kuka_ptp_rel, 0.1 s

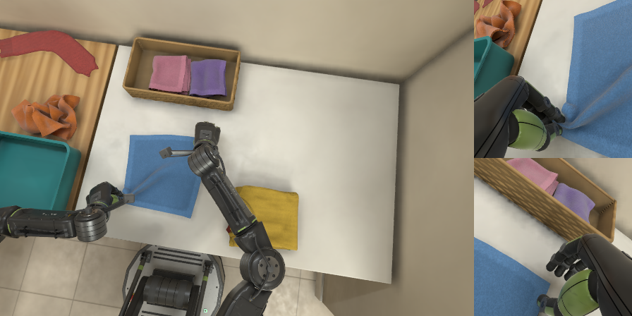R joints 72 27 -74 72 54 -59 44, 650 -113 50, -2 13 -99, 100 9 -1, 34, tips 15 22 124, 21 72 126, 4 71 125, -13 72 121, -28 73 109. L joints 65 32 -80 118 43 -112 118, 421 125 29, -10 -8 -99, -75 -65 13, 0, tips 13 -41 124, 23 -52 126, 5 -45 124, -13 -47 122, -27 -49 109. Torso joints 348. Base. Camera 449 -267 897, 19 3 -98, 16 -99 0

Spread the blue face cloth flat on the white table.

R: PTP_REL {A1 0.06, A2 0.02, A3 0.02, A4 0.05, A5 0.04, A6 -0.07, A7 0.00}
L: PTP_REL {A1 0.67, A2 0.03, A3 -0.61, A4 0.03, A5 0.54, A6 0.25, A7 0.58}
